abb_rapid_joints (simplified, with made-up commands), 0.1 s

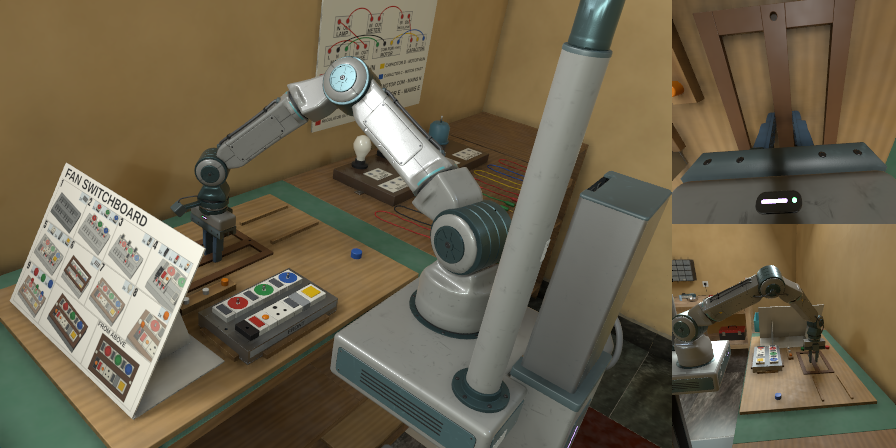R joints 12 59 37 88 -43 48 -48, 626 114 847, 0 1 -100, 100 -2 0, 23. Torso joints 564. Base. Camera -274 821 1578, 53 -69 -48, -75 -65 10
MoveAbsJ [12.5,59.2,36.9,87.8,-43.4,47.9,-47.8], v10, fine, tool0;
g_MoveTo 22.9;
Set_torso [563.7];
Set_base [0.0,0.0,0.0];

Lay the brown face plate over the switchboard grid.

MoveAbsJ [12.5,59.4,36.9,87.6,-43.4,47.9,-47.9], v20, fine, tool0;
g_MoveTo 0.0;
Set_base [0.2,0.0,0.0];
